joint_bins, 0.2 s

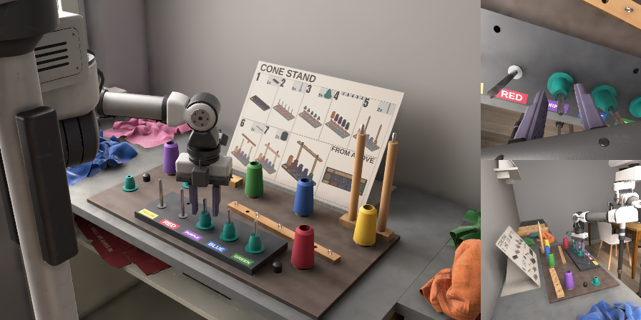R joints -73 82 101 128 103 87 94, 604 50 77, 0 0 -100, 49 -87 0, 35. Torso joints 686. Base. Camera -161 -653 687, 71 56 -43, 63 -78 1

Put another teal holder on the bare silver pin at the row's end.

128 135 115 130 114 133 130 82 128 128 128 128
